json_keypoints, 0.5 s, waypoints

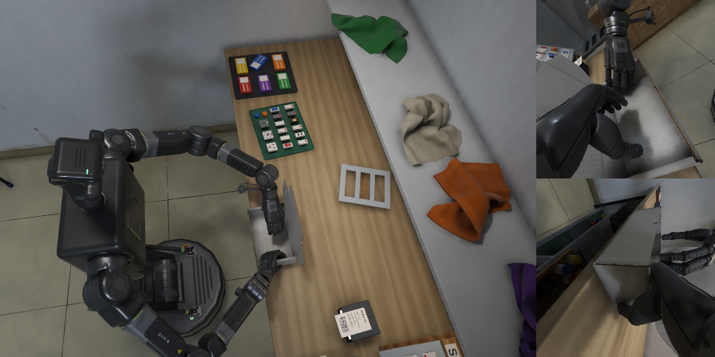R 516 -128 826, 66 4 -75, -5 100 1, 6, tips 14 38 123, 21 59 125, 4 59 124, -13 59 122, -28 58 109. L 499 27 891, 0 -2 -100, -8 100 -2, 72, tips 15 -3 124, 21 -91 126, 4 -91 125, -13 -91 122, -27 -93 108. Base. Camera 363 -472 2234, 11 46 -88, 98 -17 3
{"right": {"points": [436.9, -132.5, 916.1, 516.7, -140.9, 825.9, 515.4, -115.2, 826.1], "thumb": [13.9, 38.1, 123.4], "index": [21.1, 58.6, 125.2], "middle": [4.3, 59.1, 124.5], "ring": [-12.5, 59.1, 121.6], "little": [-27.9, 58.1, 109.5]}, "left": {"points": [499.8, 29.8, 1011.2, 495.5, 73.3, 890.3, 503.1, -18.8, 892.2], "thumb": [15.2, -3.3, 124.3], "index": [20.6, -90.6, 125.6], "middle": [4.0, -91.0, 125.0], "ring": [-12.6, -91.3, 121.8], "little": [-27.5, -92.7, 107.9]}, "base": [0.0, 0.0, 0.000]}

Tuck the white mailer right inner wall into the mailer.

{"right": {"points": [459.2, -131.9, 917.3, 537.9, -138.7, 826.4, 537.4, -118.3, 826.7], "thumb": [14.9, 49.1, 119.4], "index": [20.1, 51.6, 123.2], "middle": [4.3, 56.1, 123.5], "ring": [-12.5, 57.1, 120.6], "little": [-27.9, 56.1, 109.5]}, "left": {"points": [458.2, 103.8, 1053.7, 442.9, 145.8, 932.8, 476.8, 57.7, 934.7], "thumb": [15.2, -2.3, 124.3], "index": [20.6, -90.8, 125.6], "middle": [4.0, -91.2, 125.0], "ring": [-12.6, -92.3, 121.8], "little": [-27.5, -93.8, 107.9]}}
